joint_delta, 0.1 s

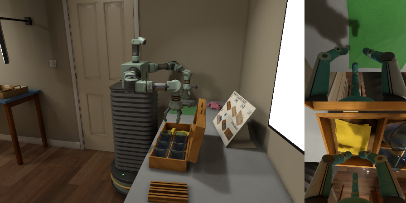R joints 94 75 -96 95 -118 103 -73, 438 -481 137, 1 8 -100, -50 -86 -7, 55, tips 0 -19 147, 16 9 147, -59 34 146. L joints 91 50 -102 109 -122 95 -30, 465 260 86, 0 0 -100, 50 -87 0, 44, tips 0 30 147, 26 -15 147, -26 -15 147. Torso joints 377. Base. Camera 572 -1774 670, -21 93 -29, 98 22 -1

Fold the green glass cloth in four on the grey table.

R531491494545449552531501t500500500i500500500m500500500 L500500500500500500500499t500500500i501500500m500500500 B500500500
